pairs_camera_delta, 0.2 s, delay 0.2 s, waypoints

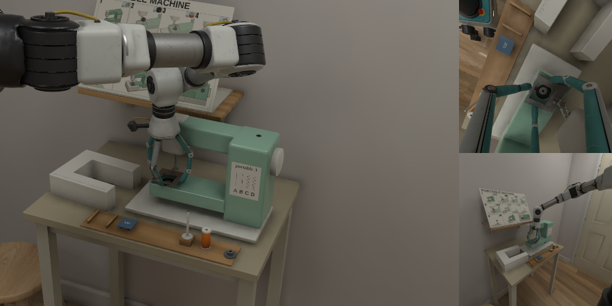R -181 74 1663, -5 87 50, 36 -45 82, 60, tips 0 -16 198, 39 21 199, -43 22 199. Base. Camera 1757, 6 -88 -47

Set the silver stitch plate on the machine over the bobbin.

position x=+2 y=+1 z=+7 rotation rx=+0.4 ry=+0.5 rz=+0.1 grip=-15 thumb thumb_x=+0 thumb_y=+3 thumb_z=-1 index index_x=-16 index_y=-3 index_z=-2 middle middle_x=+16 middle_y=-4 middle_z=-2 | base forward=+0 left=+1 turn_left=+0.0
